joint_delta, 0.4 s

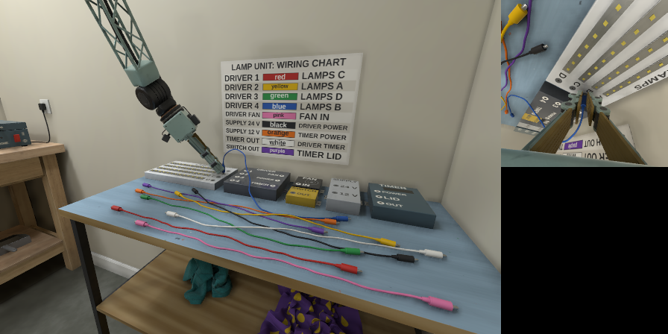R joints 2 50 102 -81 31 129, 927 -204 900, 32 -52 -79, 85 52 0, 12. Torso joints 145. Camera 185 -648 1155, 89 36 -29, 38 -92 0

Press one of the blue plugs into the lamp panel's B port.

R501504498507497494488
